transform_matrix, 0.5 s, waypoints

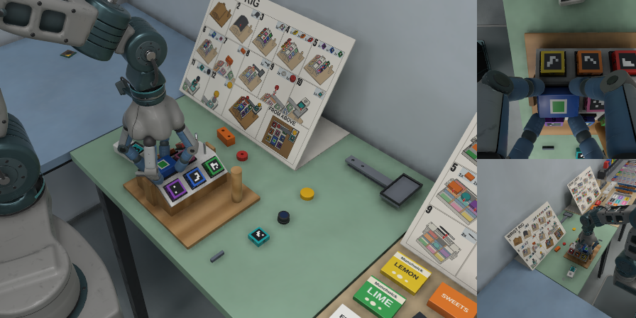R 374 100 93, 0 -2 -100, 70 -71 2, 50, tips 0 -34 156, 35 0 156, 0 35 157, -36 0 157. Base. Camera 16 -527 747, 49 55 -67, 74 -67 -1
matrix: 0.715 0.700 0.004 0.374 0.699 -0.714 -0.018 0.100 -0.010 0.016 -1.000 0.093; gripper: 0.050; thumb: 0.000 -0.034 0.156; index: 0.035 0.000 0.156; middle: 0.000 0.035 0.157; ring: -0.036 0.000 0.157
base: 0.000 0.000 0.000

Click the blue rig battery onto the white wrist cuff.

matrix: 0.715 0.699 0.002 0.376 0.699 -0.715 -0.018 0.100 -0.011 0.014 -1.000 0.115; gripper: 0.060; thumb: 0.000 -0.038 0.157; index: 0.040 0.000 0.157; middle: 0.000 0.040 0.157; ring: -0.040 0.000 0.157
